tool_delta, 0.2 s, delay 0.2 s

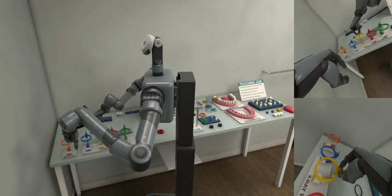R -376 762 1294, -2 100 -5, -100 -1 8, 0, tips 17 34 123, 24 55 125, 6 45 63, -14 43 56. L -402 647 924, 0 100 0, 50 0 -87, 13, tips 17 -26 123, 25 -67 125, 6 -44 75, -13 -41 67. Base. Camera 1754, -2 40 92, 100 4 0

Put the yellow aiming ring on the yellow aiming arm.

R500499524500501500500t508528489i498473486m500500500r500499500 L500500500500500500499t500500500i500500500m500500500r500500499 B500500500
